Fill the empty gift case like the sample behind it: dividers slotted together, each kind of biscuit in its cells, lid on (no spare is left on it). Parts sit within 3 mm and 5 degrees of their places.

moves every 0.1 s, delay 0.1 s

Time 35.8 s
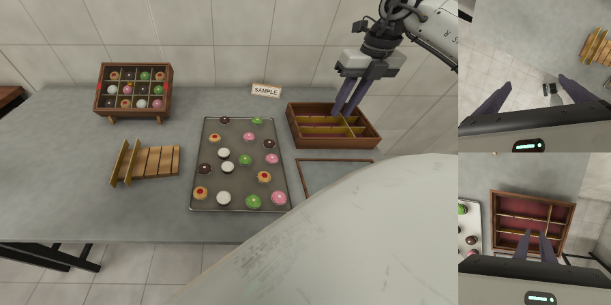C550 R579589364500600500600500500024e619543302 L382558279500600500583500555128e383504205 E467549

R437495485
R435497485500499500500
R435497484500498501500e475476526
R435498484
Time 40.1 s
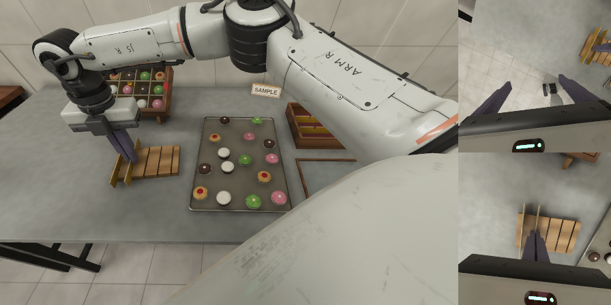C550 R435601329500600499599500512002e509523324 L382558279500600500583500555128e383504205 E467549

R503484501
R509479502
R523478505
R536481509499501500500
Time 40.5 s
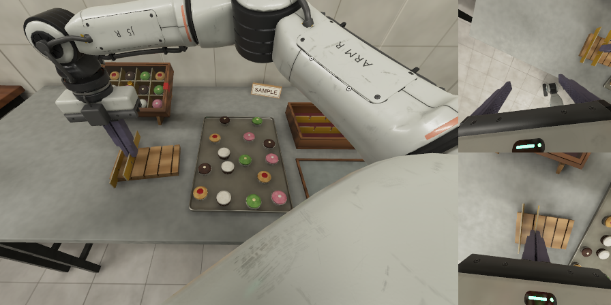C550 R437593330500600500599500512002e511520325 L382558279500600500583500555128e383504205 E467549

R549486513
R558491515499501499500e556488517
R562494515499502499500e559490513
R563495515
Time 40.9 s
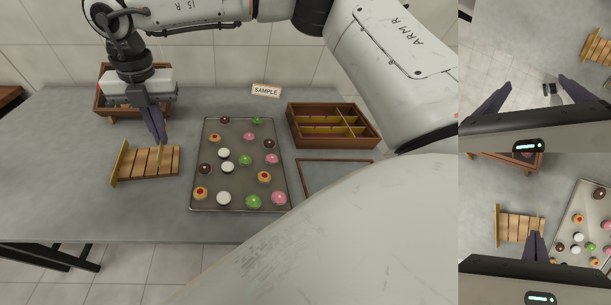C550 R460588335499600499599501510002e532514333 L382558279500600500583500555128e383504205 E467549

R563496516498502499500
R563496517
R563497516499501498500
R563497516499502498500
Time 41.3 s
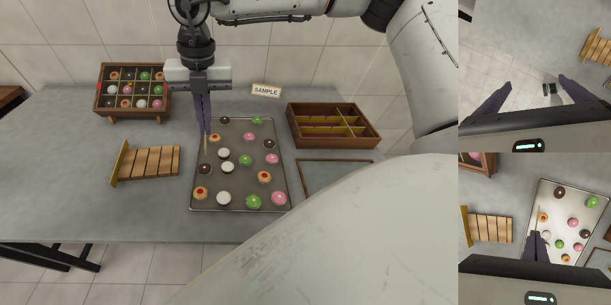C550 R487586342499600497600501508002e559514335 L382558279500600500583500555128e383504205 E467549

R562498516
R562499516499501499500e552511484
R563500516499502499500e549513481
R563500516499502499500e545516479
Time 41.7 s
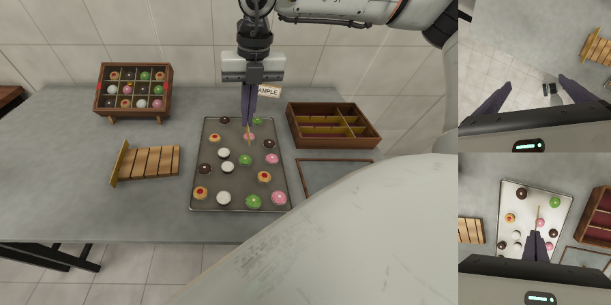C550 R514585349499600496600501505002e583519330 L382558279500600500583500555128e383504205 E467549

R563500516499501499500
R563501516499501499500
R563502517499502499500
R563503517
